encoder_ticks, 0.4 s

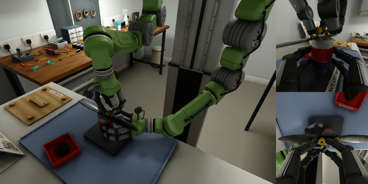R joints -10 -25 86 44 125 142 -137, 452 -131 161, -8 0 -100, 3 -100 0, 17, tips 19 -16 147, 18 17 147, -18 15 147, -18 -15 146. L joints -27 2 -12 79 131 -44 -24, 466 -146 85, 51 -86 0, -86 -51 0, 49, tips 18 32 146, 18 -33 146, -18 -34 146, -18 33 146. Torso joints 833. Base. Camera 784 212 549, -69 -46 -56, -56 83 0
1935,1759,3032,2550,3475,3659,492,17,19,-16,147,18,17,147,-18,15,147,-18,-15,146,1746,2075,1912,2944,3533,1545,1779,49,18,32,146,18,-33,146,-18,-34,146,-18,33,146,833,0,0,2048

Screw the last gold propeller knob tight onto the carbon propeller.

1938,1771,3002,2580,3471,3681,619,0,19,2,139,18,-8,136,-18,-8,136,-18,6,136,1746,2074,1911,2944,3534,1544,1778,34,18,-1,133,18,14,124,-18,14,124,-18,-13,127,833,0,0,2048
